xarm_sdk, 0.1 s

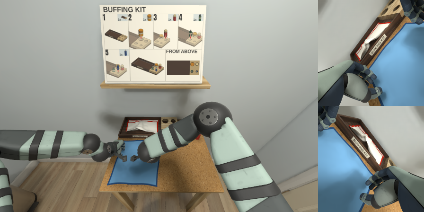R 450 38 52, 1 0 -100, 100 -3 1, 19, tips 12 23 104, 18 55 105, 3 55 105, -11 56 102. L 454 213 50, 0 0 -100, -100 4 0, 19, tips 13 -24 104, 18 -55 105, 4 -55 105, -10 -56 102. Base. Head 0 38. Camera 139 2 631, 79 0 -62, 0 -100 0
right.set_servo_cartesian([450.2, 37.8, 51.6, 179.6, 0.0, 88.2])
right.set_gripper_position(203)
right.move_thumb(12.3, 23.3, 104.2)
right.move_index(17.6, 55.1, 105.1)
right.move_middle(3.4, 55.3, 105.3)
right.move_ring(-10.7, 56.4, 102.1)
left.set_servo_cartesian([453.9, 213.4, 50.4, -179.9, -0.2, -92.4])
left.set_gripper_position(203)
left.move_thumb(12.7, -23.5, 104.2)
left.move_index(17.7, -55.3, 105.2)
left.move_middle(3.6, -55.4, 105.2)
left.move_ring(-10.1, -55.9, 102.5)
base.move(0.0, 0.0, 0.0)
head.move(0.1, 38.1)

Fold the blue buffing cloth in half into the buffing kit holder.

right.set_servo_cartesian([439.4, 37.8, 30.8, 180.0, 0.0, 88.1])
right.set_gripper_position(202)
right.move_thumb(12.1, 23.4, 104.4)
right.move_middle(3.4, 55.7, 104.7)
left.set_servo_cartesian([443.1, 213.5, 29.3, -180.3, -0.4, -92.4])
left.move_thumb(12.8, -23.3, 104.3)
left.move_middle(3.6, -55.5, 105.3)
base.move(-0.2, -0.1, 0.0)
head.move(-0.1, 38.2)
